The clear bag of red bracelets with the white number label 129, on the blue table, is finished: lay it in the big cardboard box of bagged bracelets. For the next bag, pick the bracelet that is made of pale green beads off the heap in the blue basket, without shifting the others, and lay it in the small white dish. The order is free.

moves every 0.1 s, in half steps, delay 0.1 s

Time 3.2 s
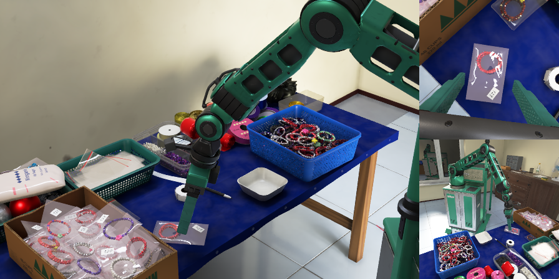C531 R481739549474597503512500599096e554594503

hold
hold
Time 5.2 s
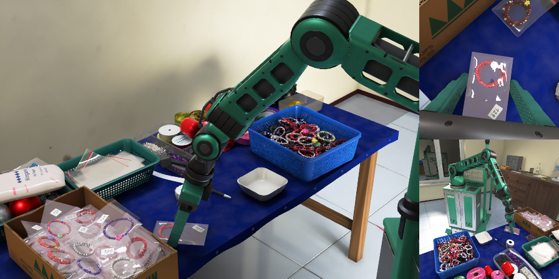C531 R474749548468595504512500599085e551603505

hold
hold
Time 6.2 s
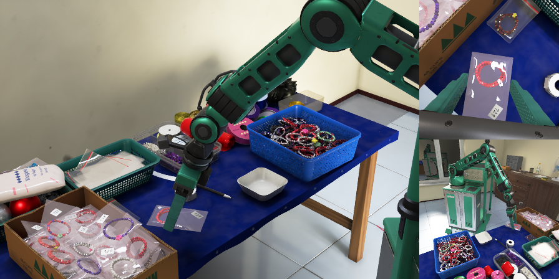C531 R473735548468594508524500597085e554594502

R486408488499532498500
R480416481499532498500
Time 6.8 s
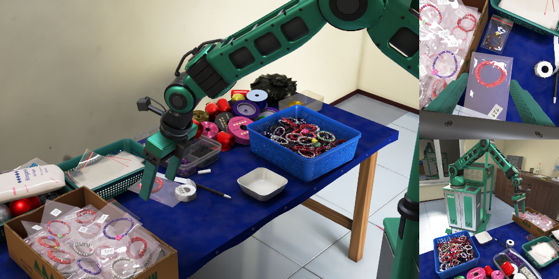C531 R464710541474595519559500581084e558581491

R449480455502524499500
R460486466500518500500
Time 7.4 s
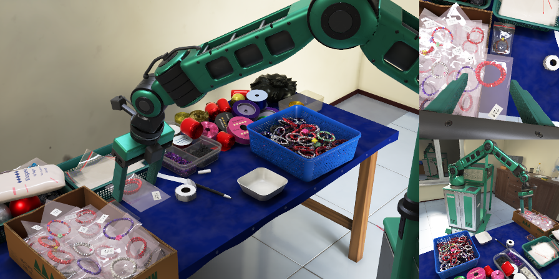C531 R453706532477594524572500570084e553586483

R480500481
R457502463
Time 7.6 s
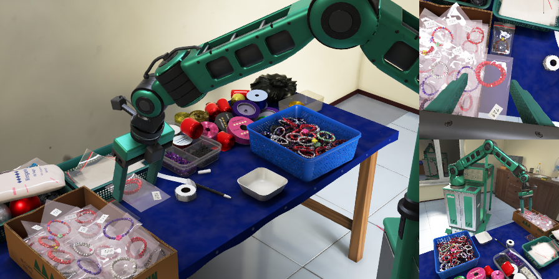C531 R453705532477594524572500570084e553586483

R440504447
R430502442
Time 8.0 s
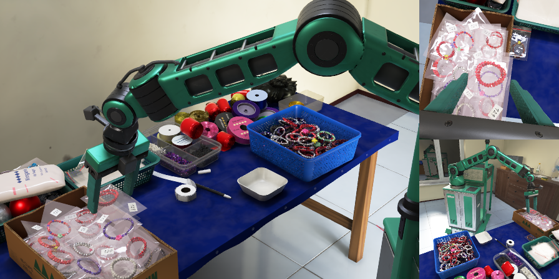C531 R439706520478595523572500570084e546595478

R440502449
R455502462
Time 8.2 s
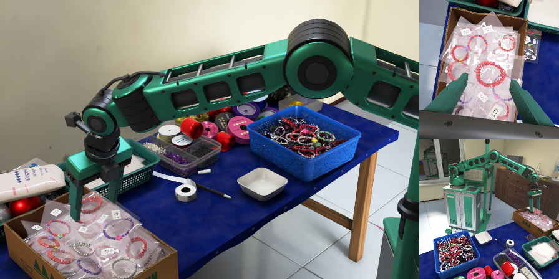C531 R431707514478595523572500570084e542604475

R478500482
hold
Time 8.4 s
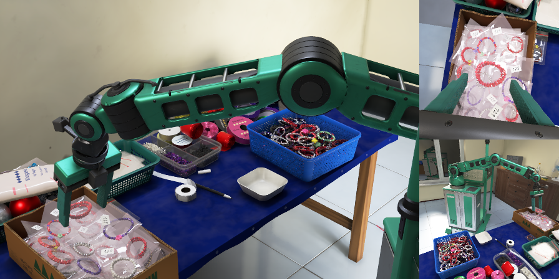C531 R427707511477595524572500570084e539610472

hold
hold
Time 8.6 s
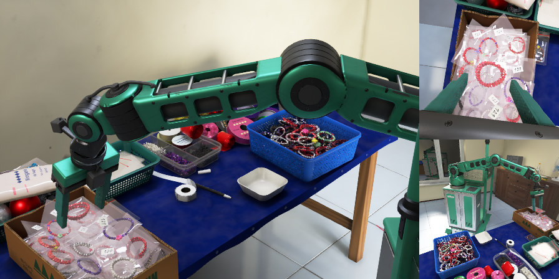C531 R427707511477594524572500570084e539612472

R489524505
R478550511
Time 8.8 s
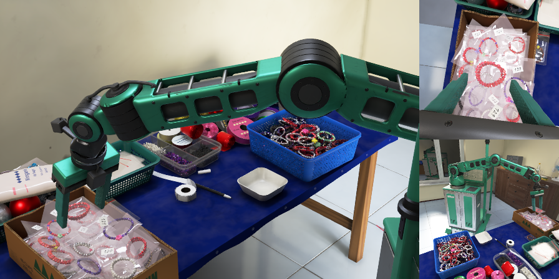C531 R427707511477594524572500570084e539611472

R477562513
R481552508
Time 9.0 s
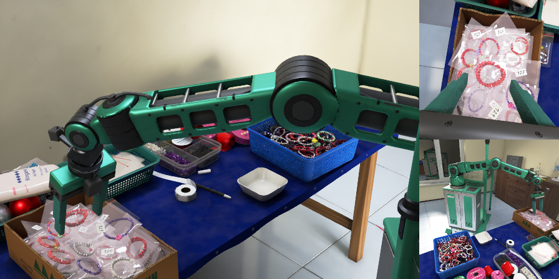C531 R424714512477595523572500570084e537619473

R489544505500498500500
R496532501
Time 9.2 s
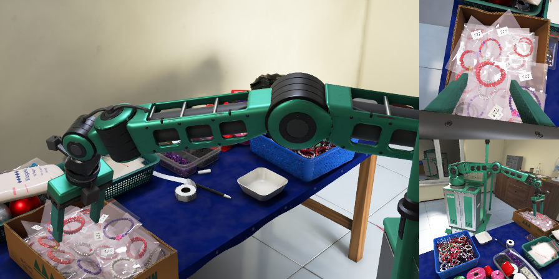C531 R422720513477595523572500570084e536627474

R500518500
hold
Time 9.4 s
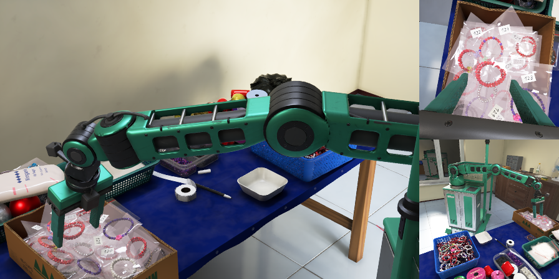C531 R422723514477595523571500570084e535632475

hold
R501500497
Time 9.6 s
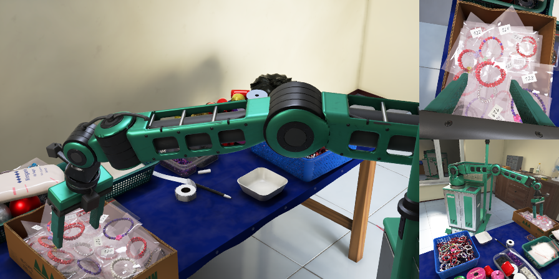C531 R422723514477595523571500570084e535632475

R501500497500500500516
hold
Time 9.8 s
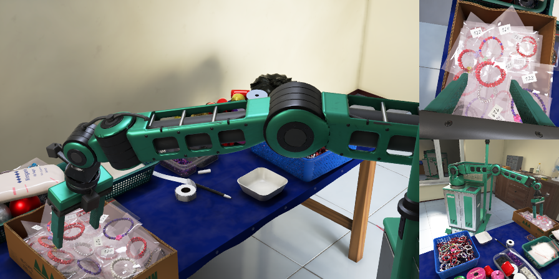C531 R422723514477595523571500570084e535632475

hold
hold
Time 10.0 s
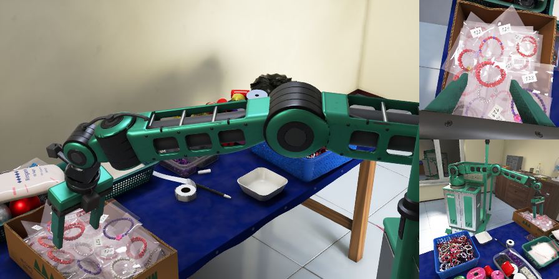C531 R422723514477595523571500570094e535632475

hold
hold
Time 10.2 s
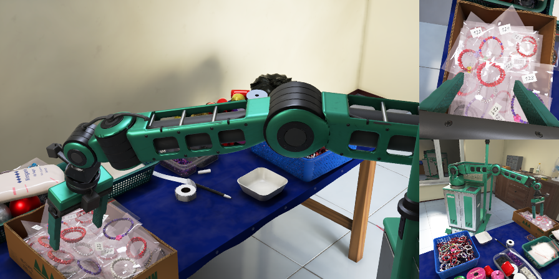C531 R422723514477595523571500570100e535632475

R501476497
R502452499
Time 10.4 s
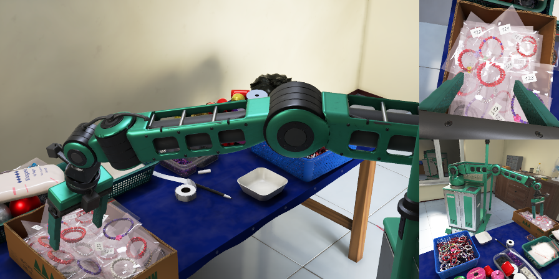C531 R422723514477595523571500570100e535632475

R504426501
R513418509500502500500
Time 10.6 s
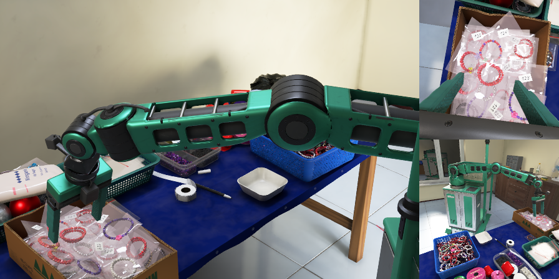C531 R422716514477595523571500570100e535628475

R538434528498512501500
R563464550496524499500
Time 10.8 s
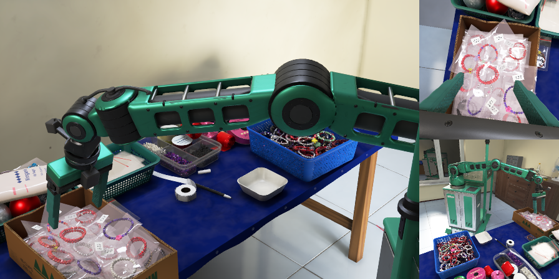C531 R424708515477594523572500569100e537621475

R578486562494528500500
R580500561494528500500
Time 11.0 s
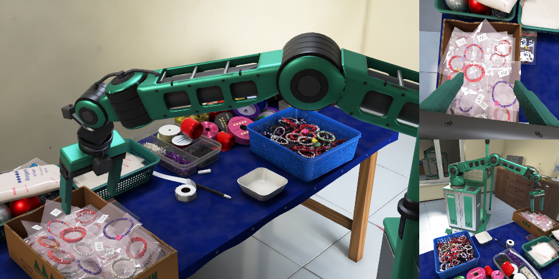C531 R432705522479595524579502561100e540611477

R583502565494528500500
R580502561493526498500e532460555
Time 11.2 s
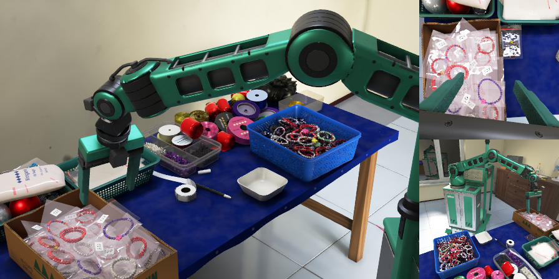C531 R441705529481595523585504552100e544602482

R583500566493528498500
R580502563494528500500
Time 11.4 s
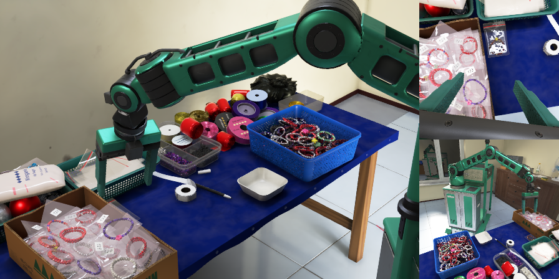C531 R450706536484596523590505543100e548596486

R580502563494526500500
R583502565493526498500
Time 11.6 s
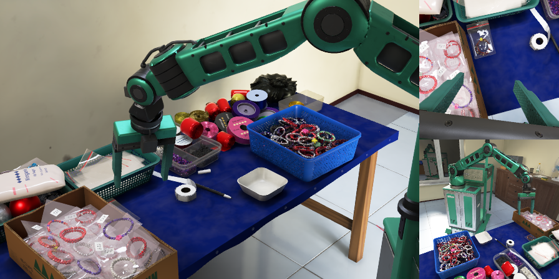C531 R459706543486597522594506533100e552591491

R578502564494528500500
R581502565494528500500
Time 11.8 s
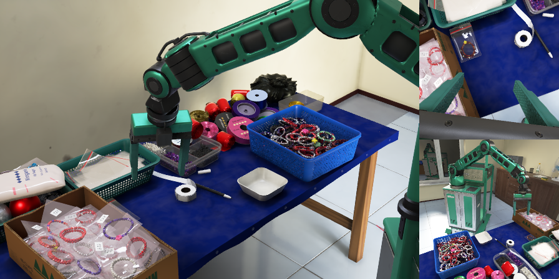C531 R467706551488597521597507524100e556587497

R583502566493528498500
R580500561494526500500
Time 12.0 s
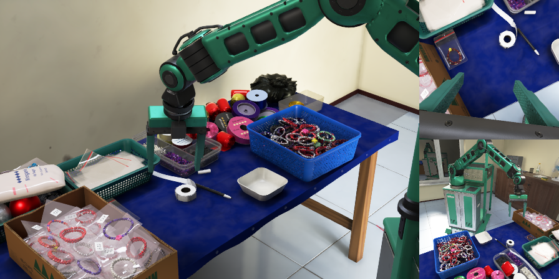C531 R477707558490598519599507513100e560584502

R580502563494526500500
R580500563494528500500
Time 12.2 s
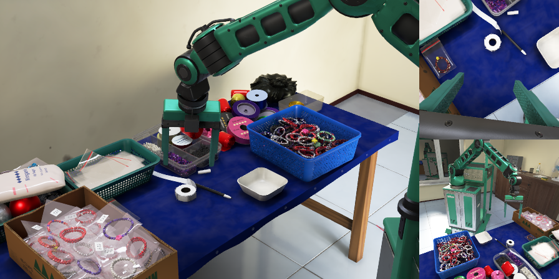C531 R486707565492598518600508502100e565581507

R580502563494528500500
R580502563494528500500
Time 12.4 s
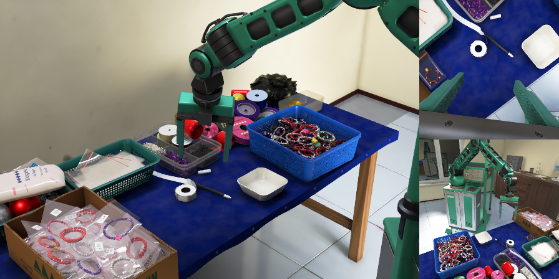C531 R494707572494598516599508491100e569579512

R580502563493526498500
R580500561494526500500
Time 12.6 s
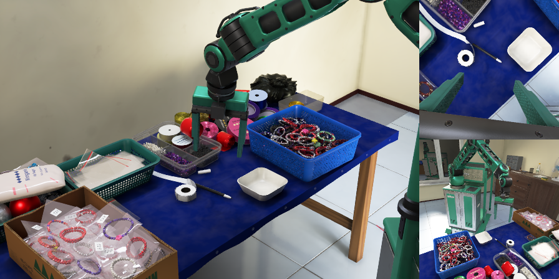C531 R503708580495599514598507481100e574578518

R578500562494526500500
R581500565494528500500e532518555
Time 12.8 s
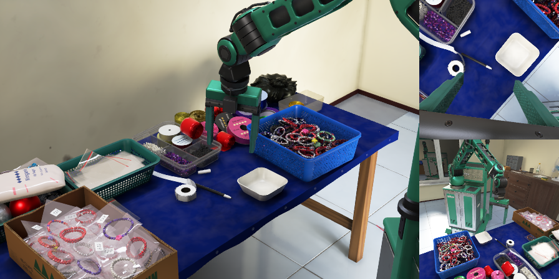C531 R512708587497599512595507471100e578577522

R580502561494528500500
R580502561494526500500
